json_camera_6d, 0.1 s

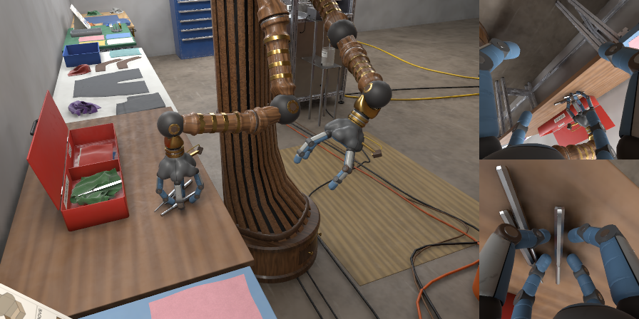R -198 137 1219, 4 86 51, 12 50 -86, 46, tips 0 -33 179, 33 0 179, 0 33 179, -33 0 179. L 253 30 1131, -54 79 29, 29 50 -82, 160, tips 0 89 179, 90 0 179, 0 -90 179, -90 0 179. Base. Camera 1599, -3 -86 -51
{"right": {"position": [-0.198, 0.137, 1.219], "rotation": [0.992, -0.090, 0.084, 0.118, 0.500, -0.858], "gripper": 0.046, "thumb": [0.000, -0.033, 0.179], "index": [0.033, 0.000, 0.179], "middle": [0.000, 0.033, 0.179], "ring": [-0.033, 0.000, 0.179]}, "left": {"position": [0.253, 0.030, 1.131], "rotation": [0.790, 0.360, 0.496, 0.286, 0.499, -0.818], "gripper": 0.160, "thumb": [0.000, 0.089, 0.179], "index": [0.090, 0.000, 0.179], "middle": [0.000, -0.090, 0.179], "ring": [-0.090, 0.000, 0.179]}, "base": [0.000, 0.000, 0.000]}

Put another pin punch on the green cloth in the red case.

{"right": {"position": [-0.198, 0.137, 1.219], "rotation": [0.992, -0.090, 0.084, 0.118, 0.500, -0.858], "gripper": 0.030, "thumb": [0.000, -0.028, 0.177], "index": [0.026, 0.000, 0.177], "middle": [0.000, 0.026, 0.177], "ring": [-0.026, 0.000, 0.177]}, "left": {"position": [0.253, 0.030, 1.131], "rotation": [0.790, 0.361, 0.495, 0.285, 0.498, -0.819], "gripper": 0.159, "thumb": [0.000, 0.090, 0.179], "index": [0.090, 0.000, 0.178], "middle": [0.000, -0.089, 0.178], "ring": [-0.090, 0.000, 0.178]}, "base": [0.000, 0.000, 0.000]}
